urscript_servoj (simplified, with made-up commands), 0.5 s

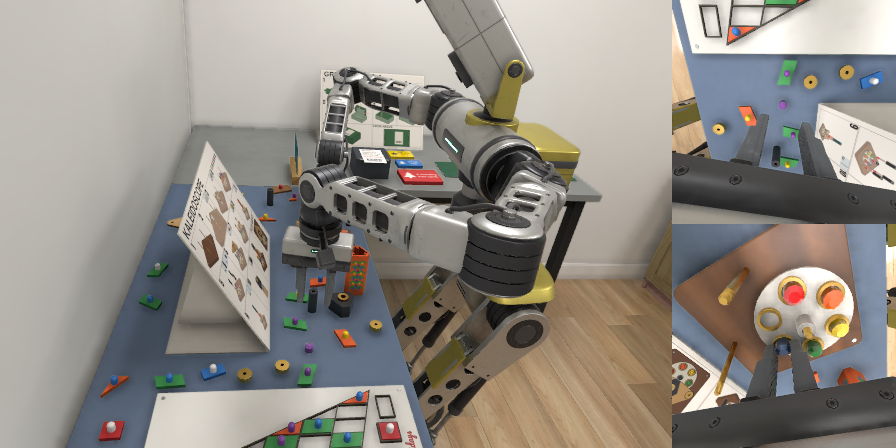R joints 92 49 -114 125 -102 57 1, 348 -123 51, 6 24 -97, -97 23 0, 16. L joints 105 58 -106 115 -84 84 -47, 401 240 151, 0 1 -100, 98 -22 0, 35. Torso joints 375. Base. Camera 489 899 675, -15 -86 -49, -99 12 9
right: servoj([1.6123, 0.8517, -1.9835, 2.1828, -1.7783, 0.9964, 0.0177])
right: rq_move(218)
left: servoj([1.8336, 1.0058, -1.8507, 1.9988, -1.4731, 1.4639, -0.8262])
left: rq_move(173)
set_torso([0.375])
set_base([0.000, 0.000, 0.0000])

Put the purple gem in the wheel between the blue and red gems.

right: servoj([1.6186, 0.8492, -1.9799, 2.1837, -1.7687, 1.0058, 0.0128])
right: rq_move(183)
left: servoj([1.8290, 1.0049, -1.8522, 1.9991, -1.4773, 1.4594, -0.8289])
set_base([0.000, 0.000, -0.0001])
